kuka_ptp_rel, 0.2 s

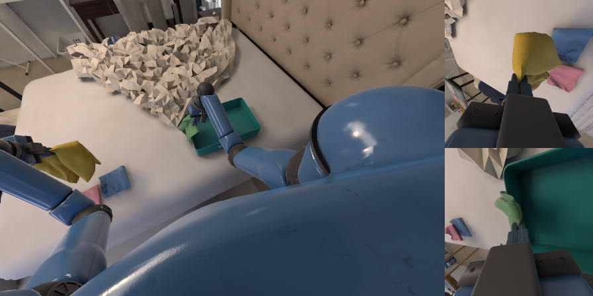R joints -2 28 86 21 -105 13, 615 -122 154, 12 36 -93, -4 -93 -36, 3. L joints 28 35 105 11 -111 -113, 609 445 310, 49 5 -87, -87 5 -49, 8. Torso joints 585. Base. Camera 88 -29 809, 42 -22 -88, -45 -89 0

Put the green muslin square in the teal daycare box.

R: PTP_REL {A1 1.55, A2 -0.18, A3 -2.33, A4 1.56, A5 1.05, A6 -1.98}
R: GRIP(0.0)
L: GRIP(4.1)
